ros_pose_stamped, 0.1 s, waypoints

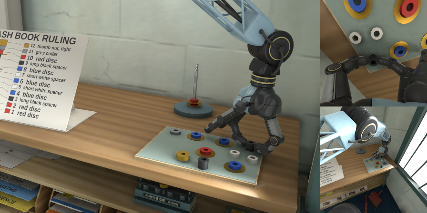R 695 -610 17, 1 4 -100, 12 99 4, 22, tips 0 -24 158, 30 125 157, 0 21 160, -30 125 157. Base. Camera -73 -927 385, 73 61 -32, 65 -76 5
pose: {position: {x: 0.6947, y: -0.6103, z: 0.0169}, orientation: {x: 0.061, y: 0.998, z: 0.022, w: 0.004}}
gripper: {position: 0.0217}
thumb: {thumb_x: 0.0000, thumb_y: -0.0242, thumb_z: 0.1580}
index: {index_x: 0.0303, index_y: 0.1246, index_z: 0.1569}
middle: {middle_x: 0.0000, middle_y: 0.0208, middle_z: 0.1605}
ring: {ring_x: -0.0303, ring_y: 0.1247, ring_z: 0.1568}
base: {forward: 0.0000, left: 0.0000, turn_left: 0.000}

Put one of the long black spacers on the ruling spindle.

pose: {position: {x: 0.6947, y: -0.6103, z: 0.0170}, orientation: {x: 0.061, y: 0.998, z: 0.022, w: 0.004}}
gripper: {position: 0.0199}
thumb: {thumb_x: 0.0000, thumb_y: -0.0241, thumb_z: 0.1570}
index: {index_x: 0.0303, index_y: 0.1216, index_z: 0.1589}
middle: {middle_x: 0.0000, middle_y: 0.0178, middle_z: 0.1584}
ring: {ring_x: -0.0303, ring_y: 0.1217, ring_z: 0.1588}
